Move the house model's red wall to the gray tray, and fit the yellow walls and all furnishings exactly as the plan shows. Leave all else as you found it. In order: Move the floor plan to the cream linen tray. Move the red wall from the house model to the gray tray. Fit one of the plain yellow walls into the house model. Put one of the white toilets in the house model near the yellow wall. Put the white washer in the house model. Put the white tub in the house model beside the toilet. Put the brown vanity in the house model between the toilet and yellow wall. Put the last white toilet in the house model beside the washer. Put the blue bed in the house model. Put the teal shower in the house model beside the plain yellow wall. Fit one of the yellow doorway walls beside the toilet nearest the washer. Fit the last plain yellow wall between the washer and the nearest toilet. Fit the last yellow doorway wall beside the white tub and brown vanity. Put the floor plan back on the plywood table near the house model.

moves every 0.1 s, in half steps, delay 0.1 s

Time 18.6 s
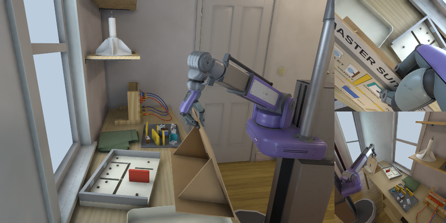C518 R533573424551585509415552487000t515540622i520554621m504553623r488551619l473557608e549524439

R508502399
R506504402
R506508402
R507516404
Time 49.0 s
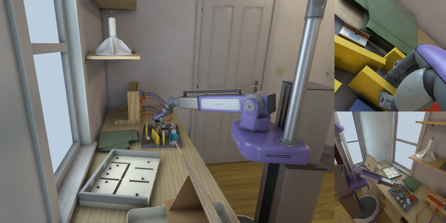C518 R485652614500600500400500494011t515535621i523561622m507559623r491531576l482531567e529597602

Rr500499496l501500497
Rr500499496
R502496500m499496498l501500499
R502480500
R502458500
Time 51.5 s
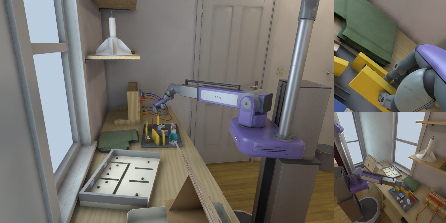C518 R486629627500600500400500494010t515535622i523560622m506558623r492529572l483531564e531578614

hold
R491496469500494500500
R480494436500488500500
R469492412500482500500
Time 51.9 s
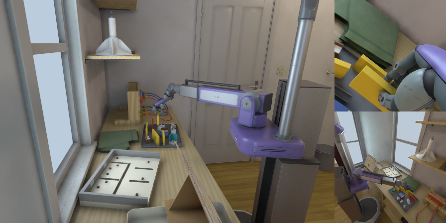C518 R483629619500600500401500489010t515535622i523560622m506558623r492529572l483531564e529577610

R468490400500478500500
R464490392500474500500
R464492392498472500500
R464492392498470500500
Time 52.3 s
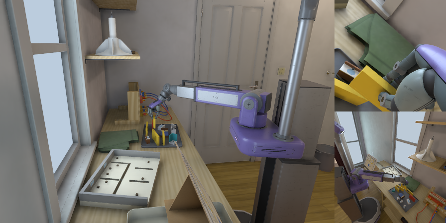C518 R477627600501600501404501473010t515535622i523560622m506558623r492529572l483531564e522576595

R464492392498470500500
R464494392498470500500
R464494392498468500500
R464494392498468500500
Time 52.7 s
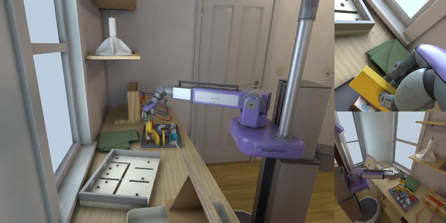C518 R468626575501600500413501450010t515535622i523560622m506558623r492529572l483531564e513575581

R462496393500468500500
R465498394500468500500
R464498392498466500500
R464500392498466500500
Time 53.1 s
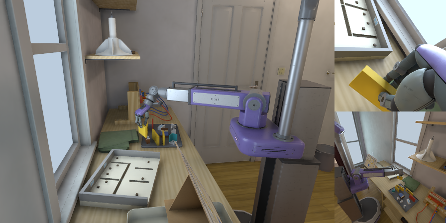C518 R462626555501600501425501434010t515535622i523560622m506558623r492529572l483531564e503575567

R464500392498466500500
R465502394498466500500
R465502394498466500500
R465504394498468500500
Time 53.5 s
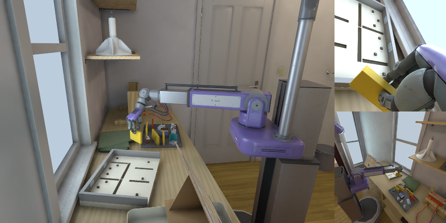C518 R454627533501600501443501418010t515535622i523560622m506558623r492529572l483531564e490575552

R464506392498468500500
R465506394498468500500
R465506396500468500500
R465508396500470500500
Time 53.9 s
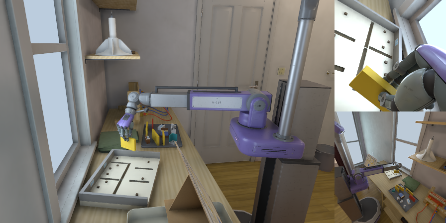C518 R446628511501600501464502407010t515535622i523560622m506558623r492529572l483531564e477577535

R465510394498472500500
R465510394498472500500
R465508394498474500500
R467508398498476500500
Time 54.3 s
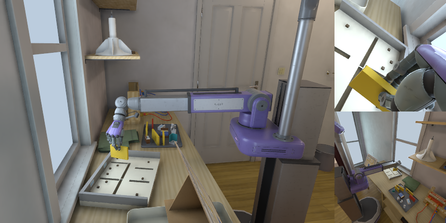C518 R438631489501600501484502401010t515535622i523560622m506558623r492529572l483531564e464579517

R468508406498478500500
R473506421498482500500
R480504440500488500500
R491500467500494500500
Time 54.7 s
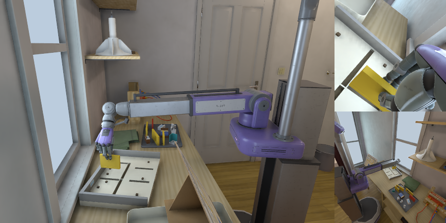C518 R432633471502600502497502400010t515535622i523560622m506558623r492529572l483531564e454581502

hold
hold
hold
hold
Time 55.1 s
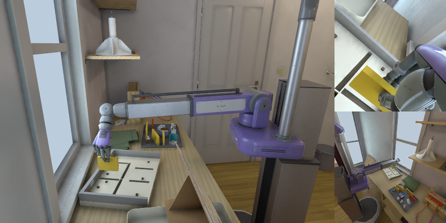C518 R432633470502600501497501400010t515535622i523560622m506558623r492529572l483531564e453581500

R502498502t499505498r500500498
hold
R503496504
hold
R503496504
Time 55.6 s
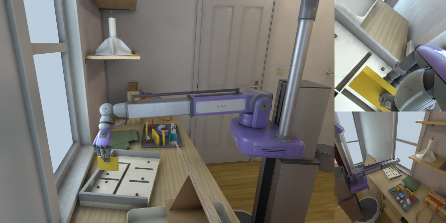C518 R432633470502600501497501400010t515535622i523560622m506558623r492529571l483531563e453581501

hold
hold
R503516504498500500500
R503536504
R503544504498500500500
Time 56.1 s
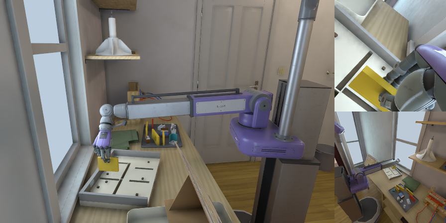C518 R432637471502600500497501400010t515535622i523560622m506558623r492529571l483531563e453584501

R502542502496500501500
R502534502
R503526504
hold
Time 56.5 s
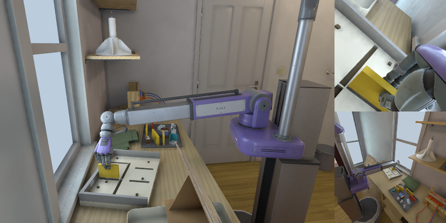C518 R432645471502600499497499400010t515535622i523560622m506558623r492529571l483531563e453591502

R502502502
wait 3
R500498502
R500500500500502500500
R500502500
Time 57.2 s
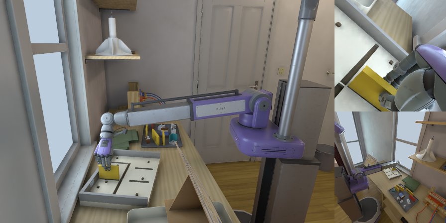C518 R432645471502600499497499400010t515535622i523560622m506558623r492529571l483531563e453592502

R502504502
R502506502
R502506502
R502506502
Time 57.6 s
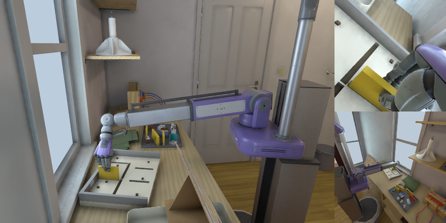C518 R432647470502600499496499400010t515535622i523560622m506558623r492529571l483531563e453594502

R502504502
R502502502
R502500502
hold
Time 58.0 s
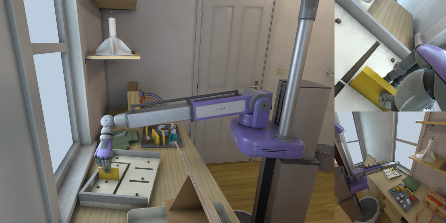C518 R432648470502600499496499400010t515535622i523560622m506558623r492529571l483531563e453595502

hold
Rt500503499m500497499
R502498502t500501500i500499500m500499500r500500499
Rt500499500i500501500m500501500r500500501
Rr499500500
Rt500499500m500501500r500500499
Rt500499500i500502500m500501500r500500499
Rt500497500i500504500m500503500
Rt500494500i500507501m500508500r500500502l500500502
